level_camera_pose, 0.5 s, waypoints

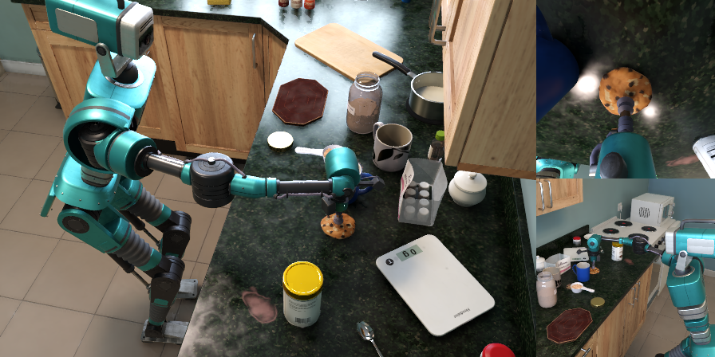R 143 986 809, 3 100 -1, 43 -2 -90, 0. Camera 1012, -2 72 70, 100 3 0
R536746452503600499543498410000

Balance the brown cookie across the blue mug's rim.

R536750453503600499543498410000
